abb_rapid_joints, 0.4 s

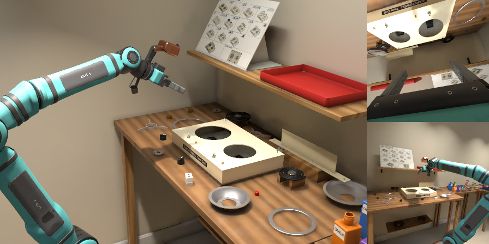R joints -1 -29 113 -25 43 30, 527 -54 321, 79 -27 -54, 33 95 0, 108. Base. Camera -606 -1194 826, 67 64 -38, 69 -72 -1
MoveAbsJ [-1.4,-29.3,113.3,-25.1,43.4,30.3], vmax, fine, tool0;
g_MoveTo 108.1;
Set_base [0.0,0.0,0.0];

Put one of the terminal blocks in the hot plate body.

MoveAbsJ [10.2,-27.7,112.9,-7.4,54.8,17.1], vmax, fine, tool0;
g_MoveTo 78.3;
Set_base [0.2,-0.1,0.0];
